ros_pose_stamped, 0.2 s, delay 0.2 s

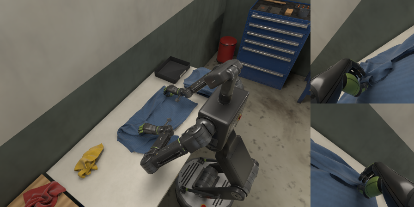R 561 -231 36, 53 -1 -85, 85 0 53, 12, tips 15 33 125, 21 60 125, 4 60 125, -13 59 122, -28 61 110. L 477 175 41, 51 15 -84, -81 -23 -53, 21, tips 15 -30 124, 21 -65 125, 4 -66 125, -13 -65 122, -28 -67 110. Base. Camera -187 815 1294, 44 -53 -73, -80 -60 -6
right_pose: {position: {x: 0.5615, y: -0.2309, z: 0.0357}, orientation: {x: 0.682, y: 0.678, z: 0.190, w: 0.197}}
right_gripper: {position: 0.0117}
right_thumb: {thumb_x: 0.0149, thumb_y: 0.0335, thumb_z: 0.1245}
right_index: {index_x: 0.0210, index_y: 0.0602, index_z: 0.1254}
right_middle: {middle_x: 0.0042, middle_y: 0.0601, middle_z: 0.1252}
right_ring: {ring_x: -0.0130, ring_y: 0.0595, ring_z: 0.1216}
right_little: {little_x: -0.0284, little_y: 0.0608, little_z: 0.1098}
left_pose: {position: {x: 0.4770, y: 0.1751, z: 0.0412}, orientation: {x: -0.766, y: 0.580, z: -0.167, w: 0.223}}
left_gripper: {position: 0.0208}
left_thumb: {thumb_x: 0.0147, thumb_y: -0.0297, thumb_z: 0.1242}
left_index: {index_x: 0.0212, index_y: -0.0650, index_z: 0.1252}
left_middle: {middle_x: 0.0036, middle_y: -0.0660, middle_z: 0.1251}
left_ring: {ring_x: -0.0128, ring_y: -0.0653, ring_z: 0.1217}
left_little: {little_x: -0.0278, little_y: -0.0671, little_z: 0.1096}
base: {forward: 0.0000, left: 0.0000, turn_left: 0.000}

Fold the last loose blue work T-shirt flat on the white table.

right_pose: {position: {x: 0.5292, y: -0.2277, z: 0.0578}, orientation: {x: 0.688, y: 0.684, z: 0.170, w: 0.175}}
right_gripper: {position: 0.0310}
right_thumb: {thumb_x: 0.0148, thumb_y: 0.0237, thumb_z: 0.1244}
right_index: {index_x: 0.0206, index_y: 0.0701, index_z: 0.1252}
right_middle: {middle_x: 0.0041, middle_y: 0.0702, middle_z: 0.1255}
right_ring: {ring_x: -0.0130, ring_y: 0.0711, ring_z: 0.1216}
right_little: {little_x: -0.0277, little_y: 0.0724, little_z: 0.1091}
left_pose: {position: {x: 0.4441, y: 0.1708, z: 0.0610}, orientation: {x: -0.776, y: 0.580, z: -0.148, w: 0.200}}
left_gripper: {position: 0.0342}
left_thumb: {thumb_x: 0.0150, thumb_y: -0.0216, thumb_z: 0.1244}
left_index: {index_x: 0.0212, index_y: -0.0721, index_z: 0.1254}
left_middle: {middle_x: 0.0036, middle_y: -0.0721, middle_z: 0.1252}
left_ring: {ring_x: -0.0128, ring_y: -0.0725, ring_z: 0.1217}
left_little: {little_x: -0.0278, little_y: -0.0749, little_z: 0.1096}
base: {forward: -0.0001, left: 0.0000, turn_left: 0.000}
